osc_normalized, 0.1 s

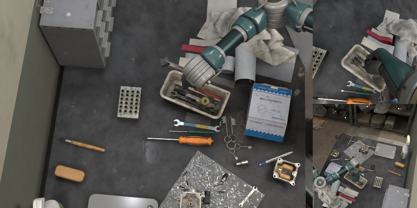R 446 -507 78, 41 14 -90, -75 -51 -42, 0, tips 16 66 110, 21 46 63, 6 40 64, -10 38 58, -21 38 54. Camera 851 -116 1602, -19 -26 -95, -77 64 -2

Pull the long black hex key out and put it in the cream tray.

[0.002, 0.002, -0.006, 0.000, 0.000, 0.000, 1.00, 0.000, 0.000, 0.000, 0.000, 0.000, 0.000, 0.000, 0.000, 0.000, 0.000, 0.000, 0.000, 0.000, 0.000, 0.000]
